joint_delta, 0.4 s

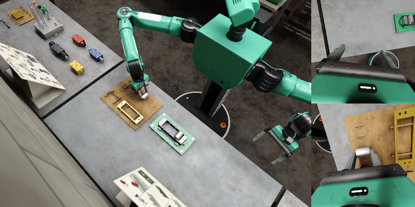R joints 84 67 -92 125 -86 70 -35, 459 -245 37, 1 31 -95, 100 0 1, 44. L joints 99 112 -78 140 -82 76 11, 359 439 196, 49 -15 -86, -31 -95 -1, 110. Torso joints 596. Base. Camera 917 257 1084, -38 -33 -86, -69 72 2

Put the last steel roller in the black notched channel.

R508501508503511511504490
